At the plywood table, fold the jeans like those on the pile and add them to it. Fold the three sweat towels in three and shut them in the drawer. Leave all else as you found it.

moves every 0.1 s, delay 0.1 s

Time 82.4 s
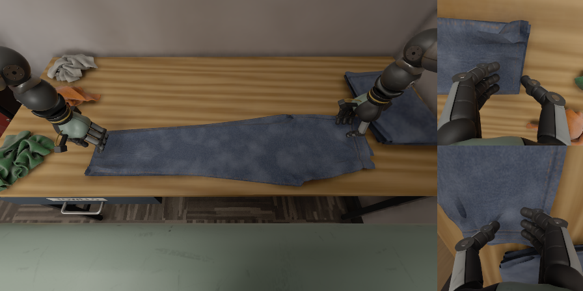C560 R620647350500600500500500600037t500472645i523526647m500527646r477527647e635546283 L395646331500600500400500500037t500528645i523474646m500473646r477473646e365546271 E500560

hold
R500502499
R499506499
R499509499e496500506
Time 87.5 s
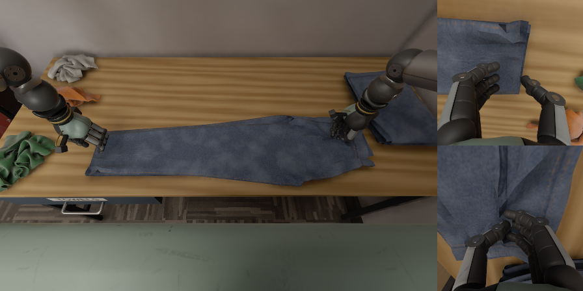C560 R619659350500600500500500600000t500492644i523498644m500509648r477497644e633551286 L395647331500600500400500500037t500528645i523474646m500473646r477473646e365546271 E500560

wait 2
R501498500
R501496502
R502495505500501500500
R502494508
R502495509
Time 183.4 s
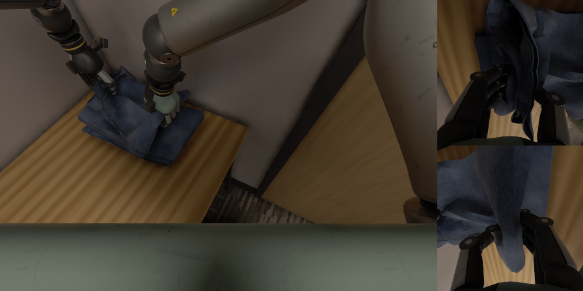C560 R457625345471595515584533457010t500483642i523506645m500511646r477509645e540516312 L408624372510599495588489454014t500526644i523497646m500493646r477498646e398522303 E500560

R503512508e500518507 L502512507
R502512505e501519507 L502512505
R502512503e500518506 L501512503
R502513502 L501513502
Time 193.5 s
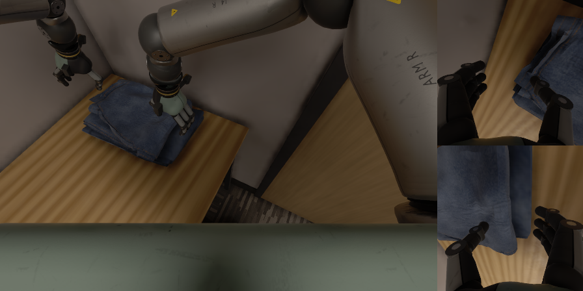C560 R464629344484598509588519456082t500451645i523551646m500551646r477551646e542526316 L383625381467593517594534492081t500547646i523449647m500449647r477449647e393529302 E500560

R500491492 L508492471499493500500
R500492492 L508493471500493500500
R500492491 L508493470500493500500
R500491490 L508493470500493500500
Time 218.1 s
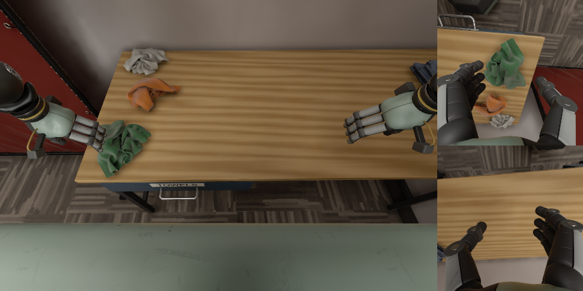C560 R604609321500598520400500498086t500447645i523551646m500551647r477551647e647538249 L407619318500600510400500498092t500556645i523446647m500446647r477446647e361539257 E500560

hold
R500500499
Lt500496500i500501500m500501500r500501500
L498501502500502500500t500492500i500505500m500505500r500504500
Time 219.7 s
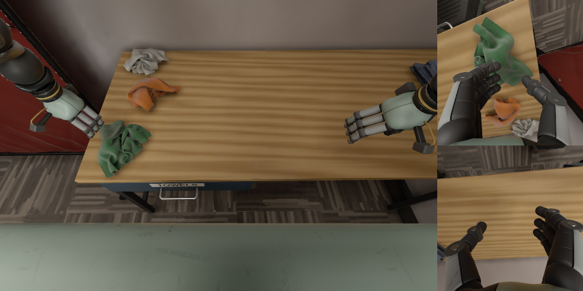C560 R604609321500598520400500498086t500447645i523551646m500551647r477551647e648538249 L399629338501600503408499539036t500529645i523475647m500475647r477476647e367533272 E500560

L493510516498511501500t500498500i500501500m500501500
L493511516499510500500t500494499i500502500m500503500r500502500
L494512515500508500500t500483495i500508498m500508498r500508498
L494514513500505501500t500498500i500499500m500499500r500499500
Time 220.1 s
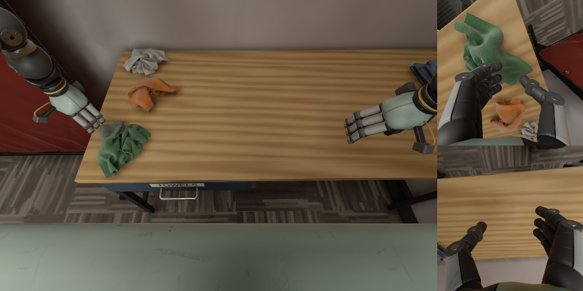C560 R604609321500598520400500498086t500447645i523551646m500551647r477551647e648538249 L395634345500600500415500553029t500525644i523478646m500478646r477478647e371534280 E500560

L495515513e507512514
L496516512500500500500
L496516510
L496516510e506512511
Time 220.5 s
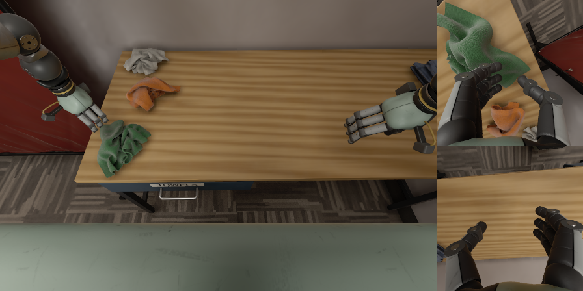C560 R604609321500598520400500498086t500447645i523551646m500551647r477551647e648538248 L393641351500600500417500556028t500523644i523477646m500477646r477477647e375538286 E500560

L496517509e505517510
L497516508e506514510
L497512507e507507509
L498509505
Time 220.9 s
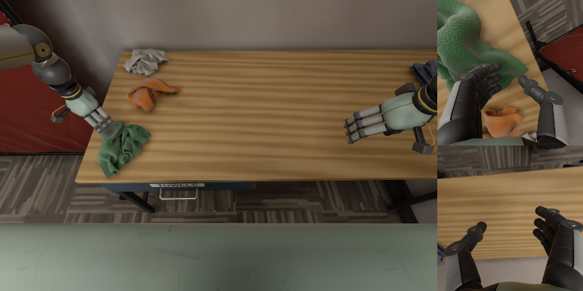C560 R604610321500598520400500498086t500447645i523551646m500551647r477551647e648538248 L392649356500600500417500556029t500524645i523477646m500477646r477477647e377544290 E500560

L499506503
hold
hold
L499500499
hold
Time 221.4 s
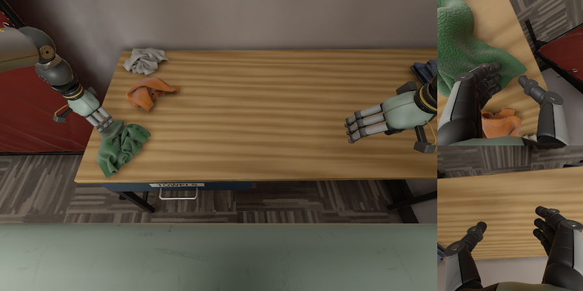C560 R604609321500598520400500498086t500447645i523551646m500551647r477551647e647538248 L391651357500600500417500556029t500524645i523477646m500477646r477477647e378544292 E500560

L500500499
L500503499
L500506499
L499508499
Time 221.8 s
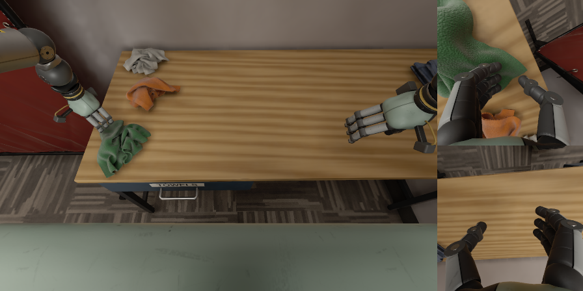C560 R604609321500598520400500498086t500447645i523551646m500551647r477551647e647538248 L391652357500600500417500556029t500524645i523477646m500477646r477477647e379545293 E500560

L499508499
L499508499
L499508500
L499508500
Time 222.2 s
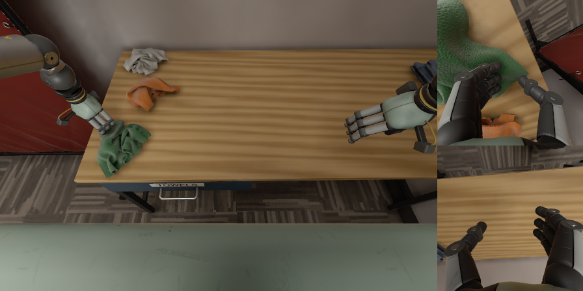C560 R604609321500598520400500498086t500447645i523551646m500551647r477551647e648538248 L391655357500600500417500556029t500524645i523477646m500477646r477477647e379547293 E500560

L499508499
L499505499
hold
hold
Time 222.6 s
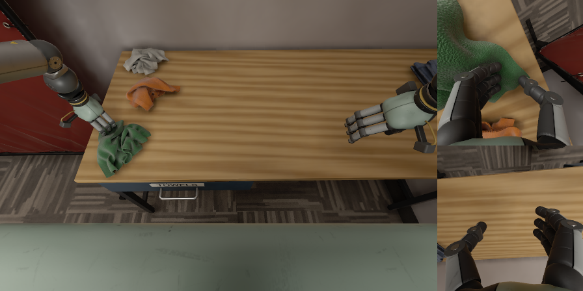C560 R604609321500598520400500498086t500447645i523551646m500551647r477551647e647538249 L390658358500600500417500556030t500524645i523477646m500477646r477477647e380548294 E500560

L499502499500500500500
hold
hold
Lm500501501
hold
L499502499i500500501
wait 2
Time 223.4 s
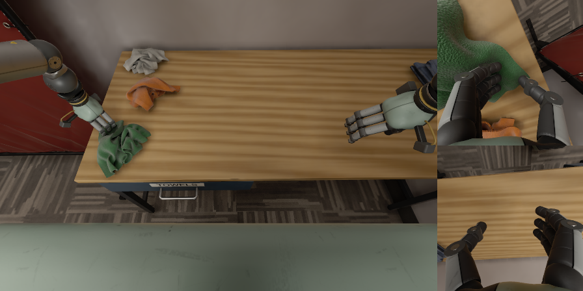C560 R604609321500598520400500498086t500447645i523551646m500551647r477551647e647538249 L390658358500600500417500556029t500524645i523477647m500477647r477477647e379549294 E500560

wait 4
Lr500501500
hold
Li500499499
hold
Lm500500499
hold
Lt500499500i500500501m500502500r500502500
L499502499t500496500i500503500m500504500r500505500
hold
Lt500496500i500504500m500504500r500505500
Lt500496500i500504500m500504500r500505500
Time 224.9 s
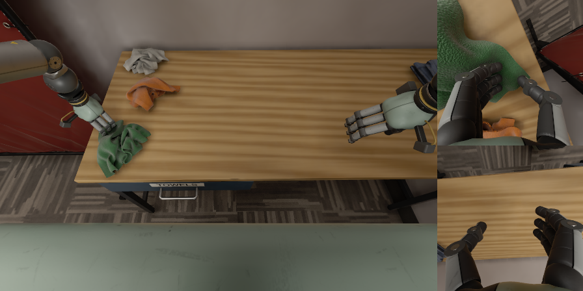C560 R604609321500598520400500498086t500447645i523551646m500551647r477551647e647538249 L390658358500600500417500556025t500522645i523479646m500479646r477480647e380549294 E500560

Lt500496500r500505500
Lt500496500i500504500m500503501r500505500
Lt500496500i500504500m500503501r500505500
L499503499t500496500m500503500r500505500
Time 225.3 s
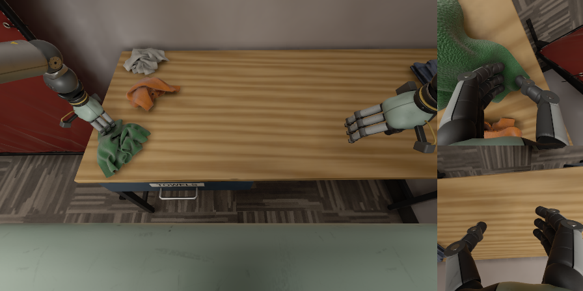C560 R604609321500598520400500498086t500447645i523551646m500551647r477551647e647538249 L390658358500600500417500556017t500518645i523482646m500482646r477484647e379549294 E500560

Lt500496500i500504500m500504500r500505500
L498502499t500496500i500504500m500504500r500505500
Lt500496500i500504500r500505500
Lt500496500i500504500m500503501r500505500
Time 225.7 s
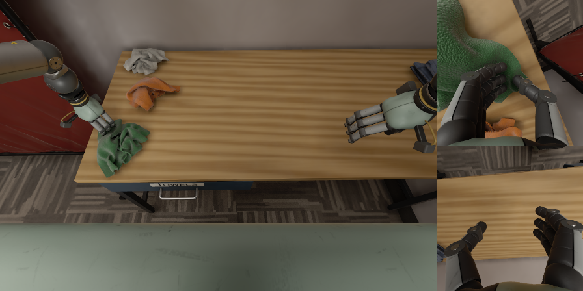C560 R604609321500598520400500498086t500447645i523551646m500551647r477551647e647538249 L390658358500600500417500556009t500513645i523486646m500486646r477489647e379549294 E500560

Lt500496500i500504500m500503501r500505500
Lt500496500i500504500m500504501r500506500
Lt500495500i500505500m500505500r500506499
Lt500495500i500505500m500505500r500506499
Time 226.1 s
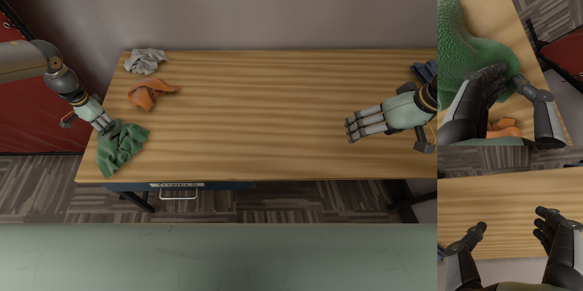C560 R604609321500598520400500498086t500447645i523551646m500551647r477551647e647538249 L390658358500600500417500556004t500511645i523490647m500489647r477493647e379549294 E500560

Lt500496499i500505500m500501499r500506499
L498502499t500499499i500505500m500501499
Li500505500r500503500
L499502499i500505500m500501500
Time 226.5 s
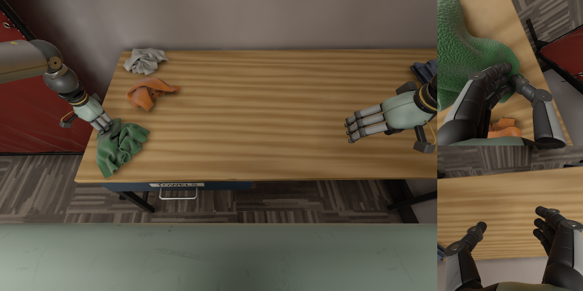C560 R604609321500598520400500498086t500447645i523551646m500551647r477551647e647538249 L390658358500600500417500556003t500510646i523495647m500489647r477499647e379549294 E500560

Lt500490496i500503498m500505498r500503498
Lt500483492i500506496m500509497r500507496
L499501499t500477488i500508495m500512496r500510495
L500497499m500512495r500507496
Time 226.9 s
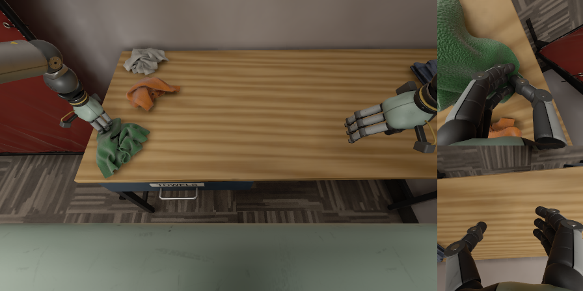C560 R604609321500598520400500498086t500447645i523551646m500551647r477551647e647538249 L390658358500600500417500556001t500507645i523500645m500488647r477502645e380549294 E500560

L501492498m500513495
L502487497t500487492m500513495r500502499
L504482496t500490494
L505480495
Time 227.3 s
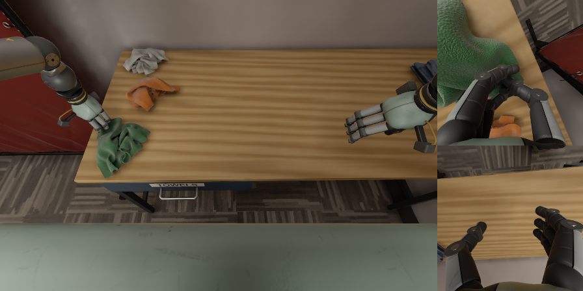C560 R604609321500598520400500498086t500447645i523551646m500551647r477551647e648538248 L391655357500600500417500556000t500496640i523506642m500487647r477509641e379547293 E500560

L506480495
L506483496
L505486496500500500500t500496498i500498501m500513495r500494502
L503490496
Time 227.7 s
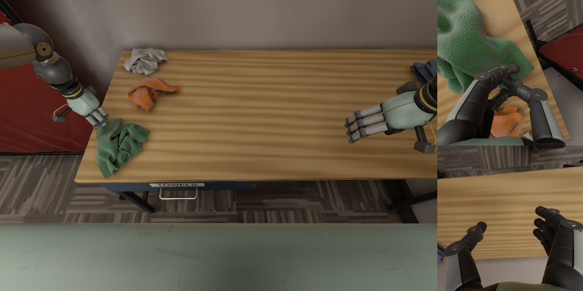C560 R604609321500598520400500498086t500447645i523551646m500551647r477551647e647538249 L393647355500600500417500556000t500496640i523506642m500487648r477510641e377543291 E500560

L502493497
L502496498t500493496r500499500
L501498499i500501500m500514495
Lt500492495r500501499
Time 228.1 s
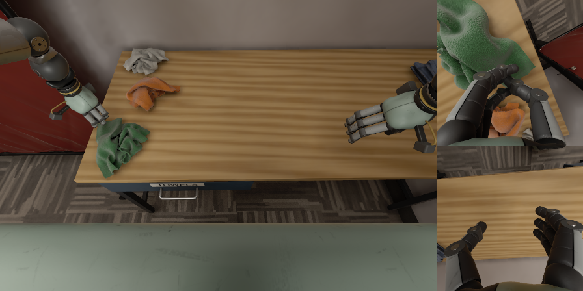C560 R604609321500598520400500498086t500447645i523551646m500551647r477551647e647538249 L395644355500600500417500556000t500497640i523504643m500487648r477504643e376542289 E500560

hold
Lt500493496i500499500m500513495
Li500499500
Lm500514494
Lt500492495i500501499
hold
Lt500491495i500501500m500515494r500501500
Li500501500
hold
Lt500494497i500499501m500513495r500499501
Lt500495497i500498501r500498501
Lt500496498m500512495
Lt500497498i500498501m500512496r500498501
Lt500496497m500512495
Lt500495497m500513495
Lt500494497i500501500r500501500
Lt500493496i500501499m500513495r500501499
Lt500494497
Lt500495497i500499500r500499500
Lt500493496i500500501r500500499
Li500501500m500514495r500501500
Lt500492496
Lt500494497i500500499m500513495r500500501
Lt500497498i500498500m500512495r500498501
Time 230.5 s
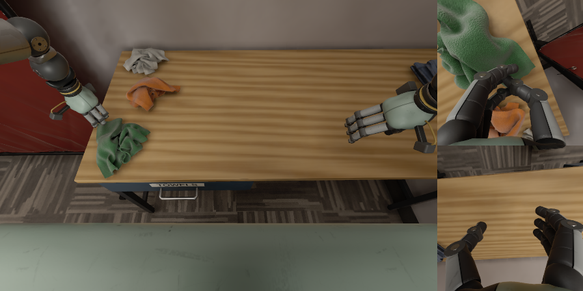C560 R604609321500598520400500498086t500447645i523551646m500551647r477551647e648538248 L395644355500600500417500556000t500497641i523504643m500486648r477504643e376542289 E500560

Lt500499499i500497501m500511496r500497501
Lt500497498i500498501m500512495r500498500
Lt500492496i500501500m500514495r500501499
Lt500491495i500503499m500514494r500503499
Lt500491495m500515494
Lt500495497i500500501m500513495r500500501
Lt500497499i500498501m500512496r500498501
Lt500499499i500497501m500511496r500497501
Lt500499500i500497501m500510496r500497501
hold
L499499500500501500500t500502500i500495501m500507496r500495501
L498500501499502499500t500516503i500484503m500497498r500484503
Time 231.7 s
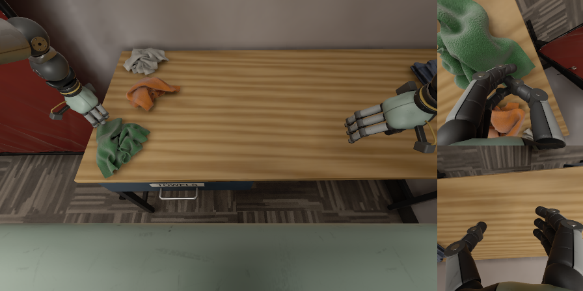C560 R604609321500598520400500498086t500447645i523551646m500551647r477551647e647538248 L395644355500600500417500556000t500498642i523502644m500487648r477502644e376542289 E500560

L496501502498504498500t500527504i500475503m500487499r500475503
L495501504498505497500t500530503i500473501m500486499r500473501
L494502505497506497500t500523501i500481500m500486500r500481500
L494502505497506497500
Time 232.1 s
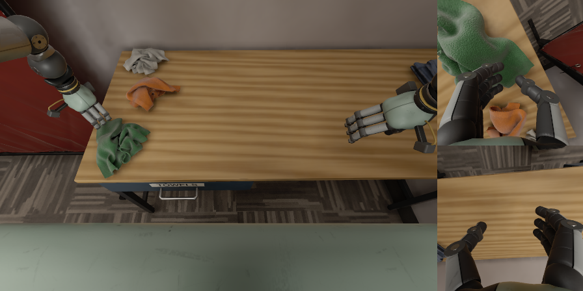C560 R604609321500598520400500498086t500447645i523551646m500551647r477551647e648538248 L393645356503600497421505561028t500522645i523477647m500476647r477477647e378543291 E500560

L494502504497506497500
L494501504497506497500
L494501505497506497500
L495502505497507497500
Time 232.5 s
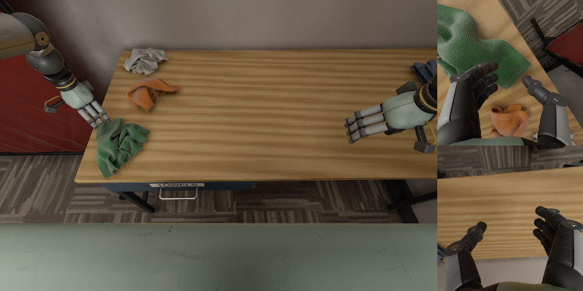C560 R604609321500598520400500498086t500447645i523551646m500551647r477551647e648538248 L390646359508599492427511568043t500532645i523470647m500470647r477470647e382543296 E500560

L494502504497506497500
L494501505498506497500
L495502504497506497500
L496503503497506497500
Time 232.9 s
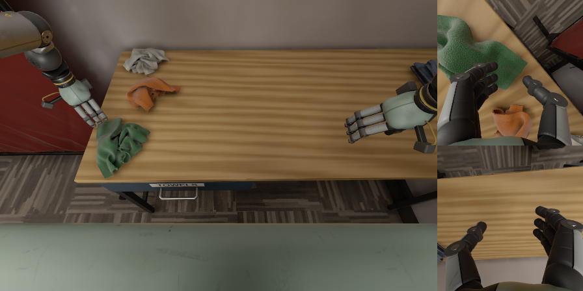C560 R604609321500598520400500498086t500447645i523551646m500551647r477551647e648538248 L388647361511598486435518574044t500532645i523470647m500470647r477470647e388545302 E500560

L497508503498505497500
L497514502
L498517501500501500500
L499516499
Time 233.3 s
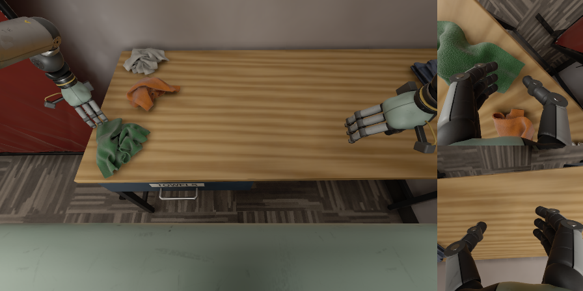C560 R604609321500598520400500498086t500447645i523551646m500551647r477551647e647538248 L386652362514597483440522577044t500532645i523470647m500470647r477470647e395550307 E500560

L500513498
L500509498
L500506499
L500502499
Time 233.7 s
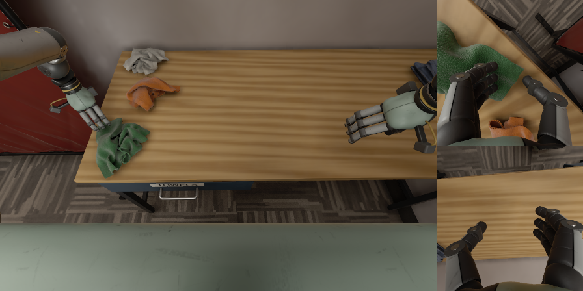C560 R604609321500598520400500498086t500447645i523551646m500551647r477551647e648538248 L386657363514598483440522577044t500532645i523470647m500470647r477470647e397554309 E500560

hold
hold
hold
L500500498
L501501498
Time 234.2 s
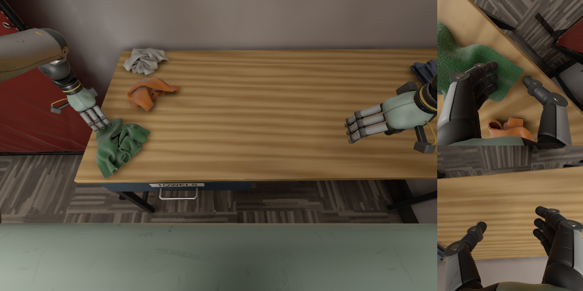C560 R604609321500598520400500498086t500447645i523551646m500551647r477551647e647538248 L386658363514598483440522577044t500532645i523470647m500470647r477470647e397555309 E500560

L501502498
L500502498
L500502498
L500502498
hold
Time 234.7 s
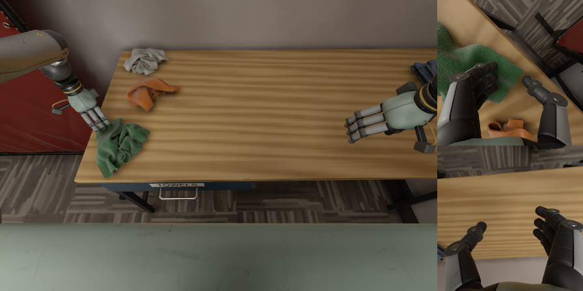C560 R604609321500598520400500498086t500447645i523551646m500551647r477551647e647538248 L386659363513598483440522577043t500531644i523470647m500470647r477470647e397555309 E500560

hold
L501502498t500501501
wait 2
Lt500499501i500502500m500502500r500502500
L501503497t500496500i500505500m500505500r500505500
L501502497t500495500
L502502496t500495500i500505500m500505500r500505500
Lt500495500i500505500m500505500r500505500
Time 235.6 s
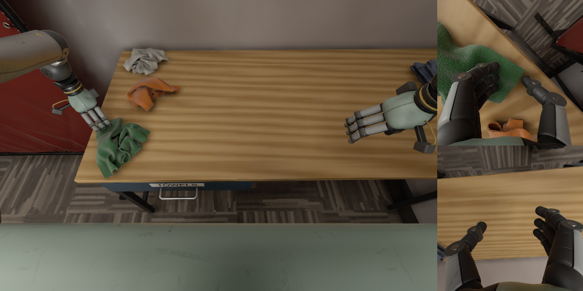C560 R604609321500598520400500498086t500447645i523551646m500551647r477551647e647538249 L386659363513598483440521577038t500529645i523474647m500473647r477473647e396555308 E500560

L501501496t500495500i500505500m500505500r500505500
L501502496i500505500m500505500r500505500
Lt500496500i500505500m500505500r500505500
L501501497t500496500i500505500m500506500r500505500
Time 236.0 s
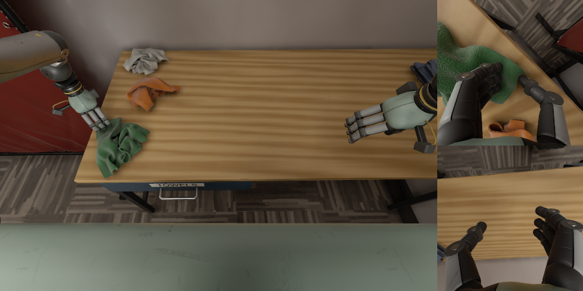C560 R604609321500598520400500498086t500447645i523551646m500551647r477551647e647538248 L387659362513598483440522577028t500524645i523479647m500478647r477478647e396555308 E500560

L501502497t500496500i500505500m500506500r500505500
L501502497t500496500i500505500m500506500r500506500
Lt500496501i500505500m500506500r500506500
L500502498t500496500i500505500m500506499r500506499
